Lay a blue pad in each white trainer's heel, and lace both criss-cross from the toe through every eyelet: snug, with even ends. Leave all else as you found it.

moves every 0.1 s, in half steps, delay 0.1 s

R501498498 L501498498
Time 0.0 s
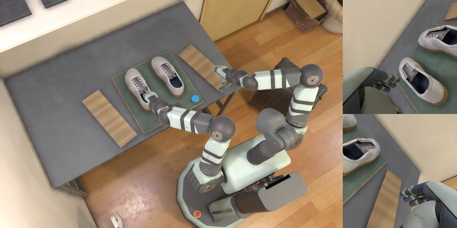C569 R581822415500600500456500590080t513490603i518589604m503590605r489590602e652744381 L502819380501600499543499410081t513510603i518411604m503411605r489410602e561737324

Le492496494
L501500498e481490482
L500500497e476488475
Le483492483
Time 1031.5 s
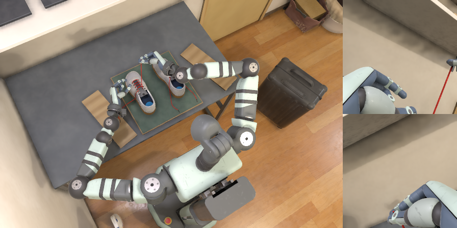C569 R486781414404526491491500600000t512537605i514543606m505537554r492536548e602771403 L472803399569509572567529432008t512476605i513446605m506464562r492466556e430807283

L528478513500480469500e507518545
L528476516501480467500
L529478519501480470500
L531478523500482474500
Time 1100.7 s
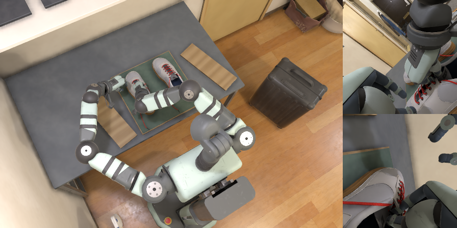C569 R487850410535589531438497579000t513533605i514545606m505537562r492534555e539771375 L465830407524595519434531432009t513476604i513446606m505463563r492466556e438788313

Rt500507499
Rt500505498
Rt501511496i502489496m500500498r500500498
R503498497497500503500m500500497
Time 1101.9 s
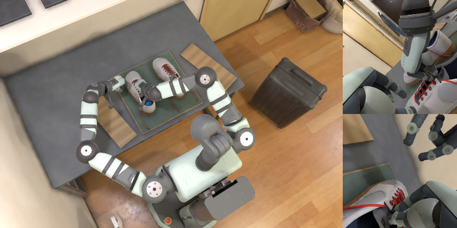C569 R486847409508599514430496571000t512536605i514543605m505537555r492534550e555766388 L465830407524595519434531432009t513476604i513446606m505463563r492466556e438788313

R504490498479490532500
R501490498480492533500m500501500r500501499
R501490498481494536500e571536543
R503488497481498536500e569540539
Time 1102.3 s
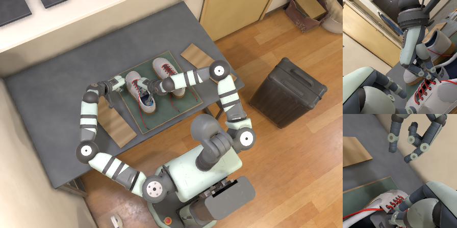C569 R485845408485599500427489567000t512536605i514543605m505537554r492535548e570768397 L465830407524595519434531432009t513476604i513446606m505463563r492466556e438788313

R503490497482500537500
R501488496485500537500
R501490496486500535500
R501490496487502531500
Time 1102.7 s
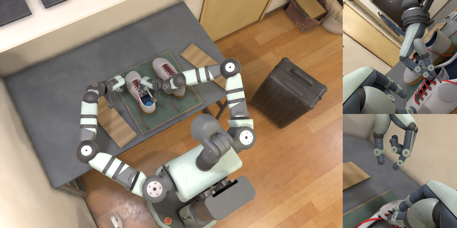C569 R484843408460591488431478569000t512536605i514543605m505538554r492536548e584775404 L465830407524595519434531432009t513476604i513446606m505463563r492466556e438788313

R501494496492502522500
R501496496496502515500
R500498497
hold
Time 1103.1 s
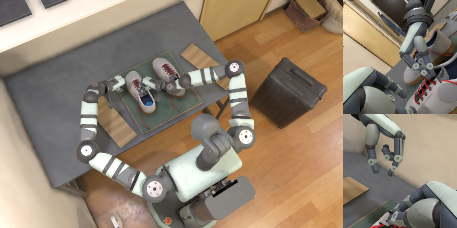C569 R484841407447583485436472572000t512536605i514543605m505538554r492536548e591781406 L465830407524595519434531432009t513476604i513446606m505463563r492466556e438788313

hold
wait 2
R503494500497502503500
R503490500494504508500
R504482498489510514500
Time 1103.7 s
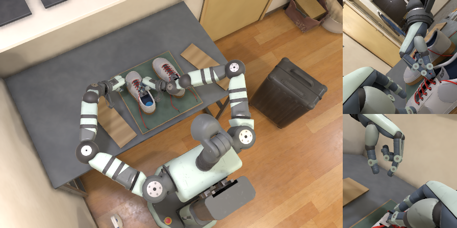C569 R484841407446583484436472572000t512536605i514543605m505538554r492536548e591781406 L465830407524595519434531432009t513476604i513446606m505463563r492466556e438788313

R505478497483514517500
R504472498481518520500
R506470499478520523500
R507468498478518523500
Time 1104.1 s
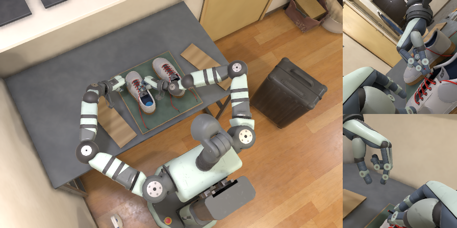C569 R484837407435574481447474580000t512536605i514543605m505538554r492536548e594783407 L465830407524595519434531432009t513476604i513446606m505463563r492466556e438788313

R506468499478518523500
R506464499480518525500
R507458501480520525500e514514501
R510446500480520525500e516506500
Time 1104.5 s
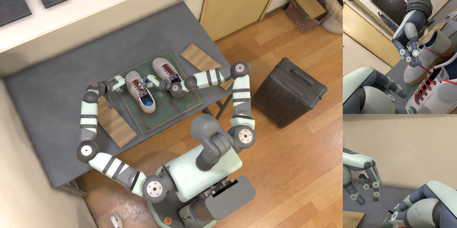C569 R484830407421559481462479590000t512536605i514543605m505538554r492536548e598786407 L465830407524595519434531432009t513476604i513446606m505463563r492466556e438788313

R513430503478520523500e517496498
R516414506478518523500e519478495
R518404507478518523500e516466493
R519400508481518523500e513462490
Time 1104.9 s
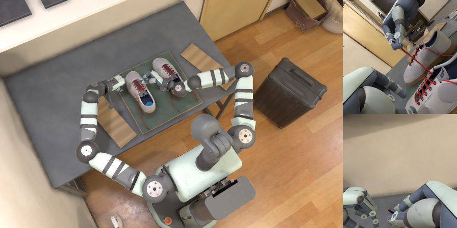C569 R486816408410542484478489597000t512536605i514543605m505538554r492536548e602785407 L465830407524595519434531432009t513476604i513446606m505463563r492466556e438788313

R516408508482518522500
R513422506486512514500
R507442501492506506500
R503458500
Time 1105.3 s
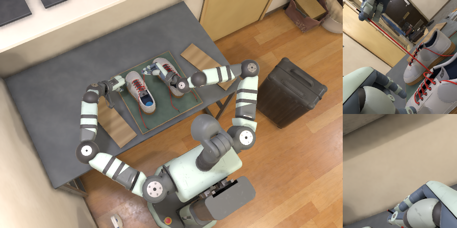C569 R489797410404527491490499599000t512536605i514543605m505538554r492536548e605776404 L465830407524595519434531432009t513476604i513446606m505463563r492466556e438788313

R501470498499502502500
R501484498
hold
hold
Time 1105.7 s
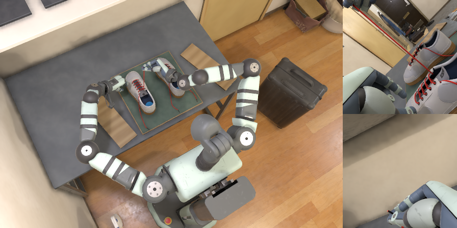C569 R490790410404525492491500600000t512536605i514543605m505538554r492536548e605772403 L465830407524595519434531432009t513476604i513446606m505463563r492466556e438788313

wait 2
R500498497
hold
R500498497
hold
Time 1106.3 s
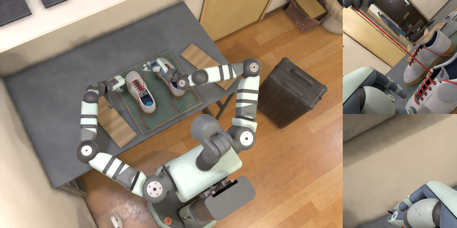C569 R489790410404525492491500600000t512536605i514543605m505538554r492536548e604772403 L465830407524595519434531432009t513476604i513446606m505463563r492466556e438788313

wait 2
R515502497
R534508497
R563516495501498498500
R585524495503498497500
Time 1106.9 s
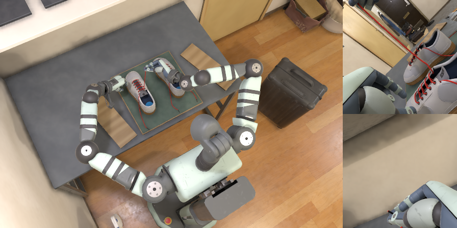C569 R492791410404525492492500600000t512536605i514543605m505538554r492536548e607773403 L465830407524595519434531432009t513476604i513446606m505463563r492466556e438788313

R596534494505494491500
R594546492510490485500
R576564490511486480500
R553582489513484477500
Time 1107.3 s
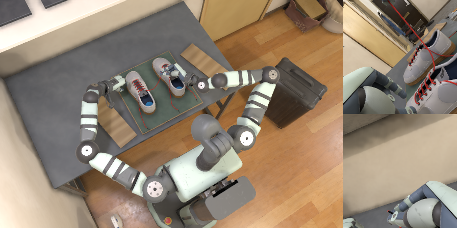C569 R513800409406533489486496599000t512536605i514543605m505538554r492536548e627780399 L465830407524595519434531432009t513476604i513446606m505463563r492466556e438788313

R530596491513484477500e533556491
R514602493512486479500
R505608491512486479500
R503604487513486477500
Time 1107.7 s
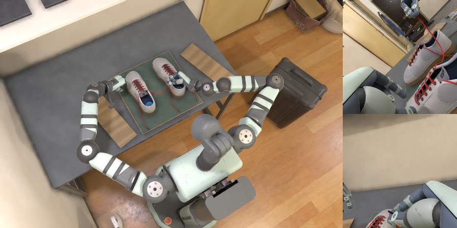C569 R518821407414549483475491596000t512536605i514543605m505538554r492536548e636791396 L465830407524595519434531432009t513476604i513446606m505463563r492466556e438788313

R499592479515484476500
R491580470517482473500
R485560462519482471500
R480544458519482471500
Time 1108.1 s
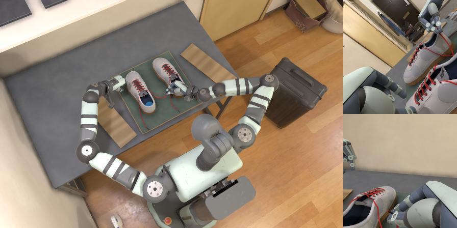C569 R518840403427565480462486592000t512536605i514543605m505538554r492536548e633796398 L465830407524595519434530432009t513476604i513446606m505463563r492466556e438788313

R483534455517482470500
R486530457516482472500e438482524
R492528460516482472500e438482522
R496530461519482471500e433478518
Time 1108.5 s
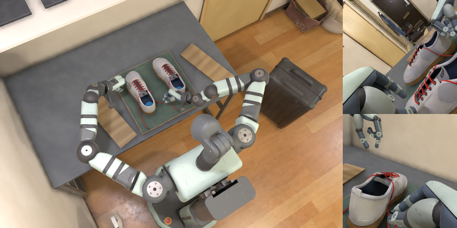C569 R515848394444581480448485584000t512536605i514543605m505538554r492536548e621793403 L465830407524595519434531432009t513476604i513446606m505463563r492466556e438788313

R502530463519482471500
R508532465517482470500
R510530469516482472500
R509532474517482473500
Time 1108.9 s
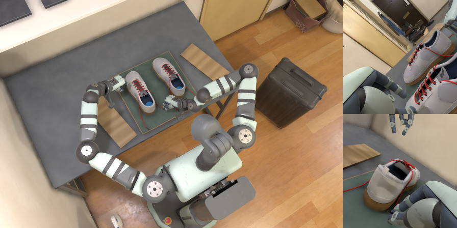C569 R516855387465592485434488574000t512536605i514543605m505538554r492536548e608788406 L465830407524595519434531432009t513476604i513446606m505463563r492466556e438788313

R508534478519482471500
R504532483517482470500
R501530486516484472500
R502528488516484474500
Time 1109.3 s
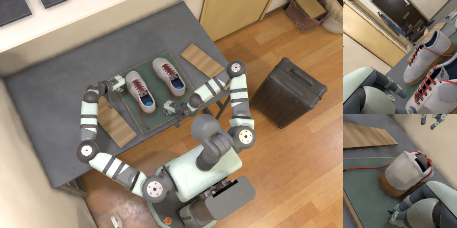C569 R518862383486599493423494564000t512536605i514543605m505538554r492536548e593783406 L465830407524595519434531432009t513476604i513446606m505463563r492466556e438788313

R502522491514488480500
R501514496507492488500
R503506497502496494500
hold
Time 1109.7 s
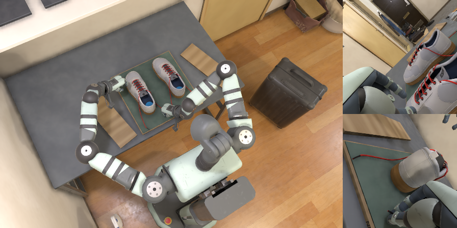C569 R518867382499600500418499557000t512536605i514543605m505538554r492536548e581780405 L465830407524595519434531432009t513476604i513446606m505463563r492466556e438788313

hold
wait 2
Rt502505498i501495498m500499502r500499502
Rt501496499i499504500m500499504r500499504
Rt501489499i499511500m500500505r500498506
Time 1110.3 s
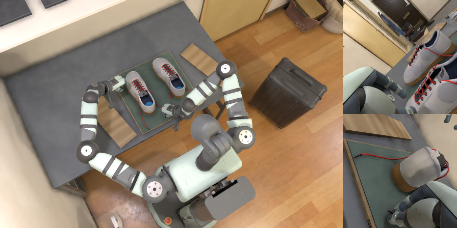C569 R518867382499600500418500557000t511536605i514543605m505538555r492535548e581780405 L465830407524595519434531432009t513476604i513446606m505463563r492466556e438788313

Rt501488499i498512500m500500505r500499505
Ri499509500m500500504r500500504
Rt500496500
Ri500501500
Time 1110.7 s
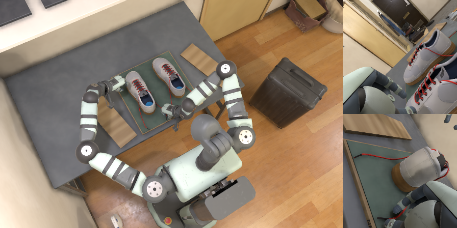C569 R518867382499600500418499557007t513525604i513554605m505537561r492534555e581780405 L465830407524595519434531432009t513476604i513446606m505463563r492466556e438788313

R501496498
R501488498e503498500 L501496493499494502500
R501474498e507488498 L497492487499488502500
R503456500e512472495 L494486476497478503500
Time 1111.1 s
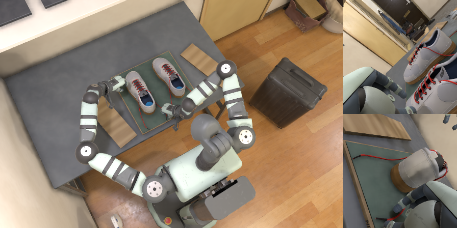C569 R518866382499600500418500557009t512524604i513555605m505537562r492534556e581780405 L465830407523595519435530431009t513476604i513446606m505463563r492466556e438788313

R503440503e522458492 L490482471497470503500e480506458
R505428509502498501500e540452492 L490480465496464505500
R508420519503496503500e556456492 L487480463493462505500
R510412529503496505500 L487478463493460505500
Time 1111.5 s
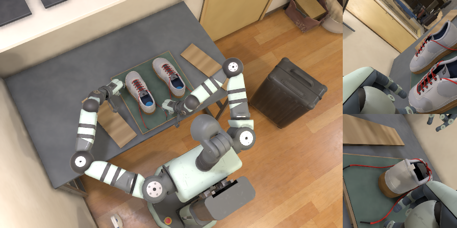C569 R519853384499600501417499556009t512524604i513555605m505537562r492534556e585772403 L462827400516596521452526416009t513476604i513446606m505463563r492466556e434788304

R513410531503494505500 L487478466495460503500
R513410531502494504500 L487480466496462505500
R512410533502494504500 L487478466495462506500
R510414532503494505500 L487478466495462506500
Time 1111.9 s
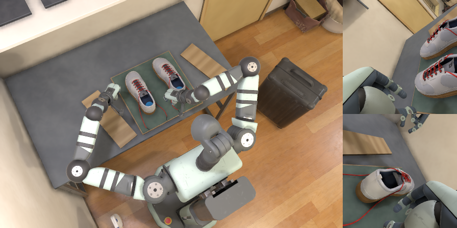C569 R521834391495600503415495553009t512524604i513555605m505537562r492534556e600764400 L459823393508598521476522405009t513476604i513446606m505463563r492466556e432786295

R511424527503494505500e550494487 L490482468495466503500
R508444519 L492486475496474502500
R505464512 L494490485497482503500
R503482505502500501500 L496494492
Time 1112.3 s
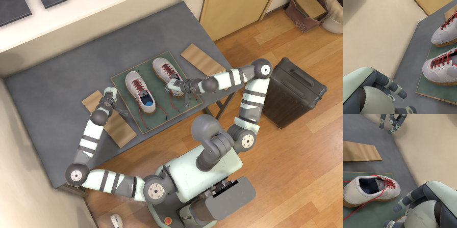C569 R523820396492600504414491550009t512524604i513555605m505537562r492534556e611761397 L456819388501598518498518402009t513476604i513446606m505463563r492466556e432782292

hold
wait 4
L504500498
hold
L503500500
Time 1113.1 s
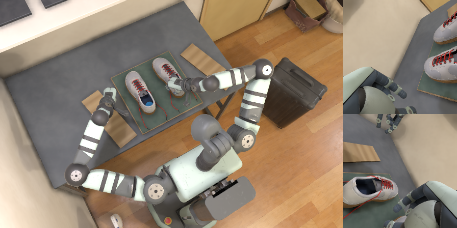C569 R523819397492600505414491550009t512524604i513555605m505537562r492534556e613761396 L456819387500598518499518402009t513476604i513446606m505463563r492466556e432781291

hold
hold
R506492499t500498500i500502500 L499492494t500501500i500499500
R511486499t500495500i500505500 L496484489t500505500i500495500
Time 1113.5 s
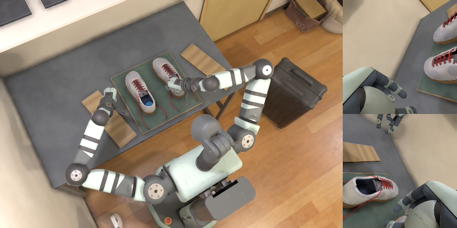C569 R523819397492600505414491550009t512524604i513555605m505537562r492534556e613761396 L456819387500598518499518402009t513476604i513446606m505463563r492466556e432781292

R517478498t500491500i500509500 L494476485t500508500i500492500
R521474499t500489500i500511500 L491472482t500511500i499489500
R523470501t500488500i500511500 L490470481t500512500i499489500
R523470501t500490500i500509500 L490470481t500511500i500490500
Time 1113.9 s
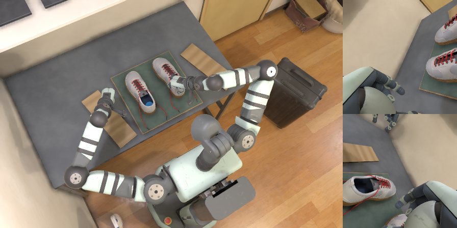C569 R526815397492600505414490550023t512515605i513565605m505537562r492534556e616760395 L454815384500598518499518402022t513485605i513436606m505463563r492466556e432780289

R523470501 L490470481t500507500
R521472499 L490470481
R521472499 L490470481e501496493
R521472499 L490472481e501498496
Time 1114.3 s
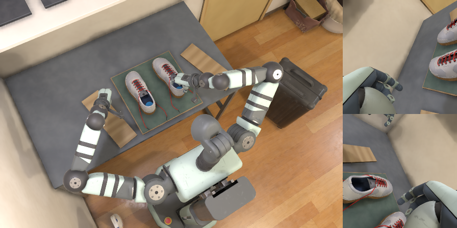C569 R530809397492600505414490550035t512507605i513571605m505537562r492534556e621759392 L452809381500598518499518402034t512493605i513428606m505463563r492466556e432778286

R520474501 L491476485498500499500
R516480500 L495480488
R510490498 L498488493
hold
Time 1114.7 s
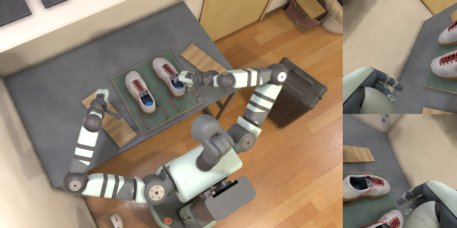C569 R534804397492600505414490550035t512507605i513572605m505537562r492534556e625759390 L450804378500599517499517401035t512493605i513428606m505463563r492466556e432777284

R501500498
hold
hold
hold
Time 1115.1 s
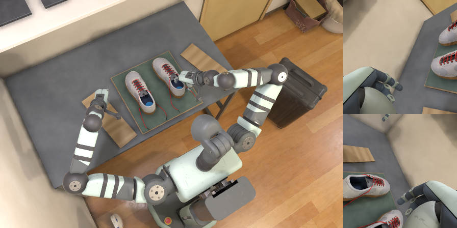C569 R534804397492600505414491550035t512507605i513572605m505537562r492534556e625759390 L450804378500599517499517401035t512493605i513428606m505463563r492466556e432777284

hold
hold
hold
hold
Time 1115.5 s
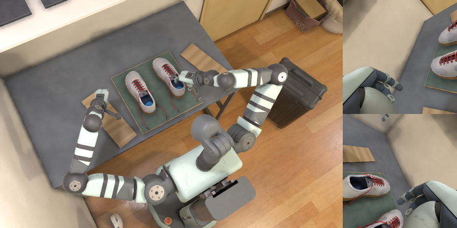C569 R534804397492600505414491550035t512507605i513572605m505537562r492534556e625759390 L450804378500599517499517401035t512493605i513428606m505463563r492466556e432777284

hold
hold
hold
hold
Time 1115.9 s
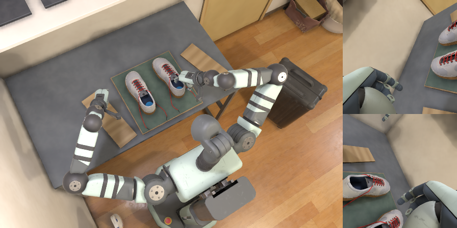C569 R534804397492600505414491550035t512507605i513572605m505537562r492534556e625759390 L450804378500599517499517401035t512493605i513428606m505463563r492466556e432777284

done
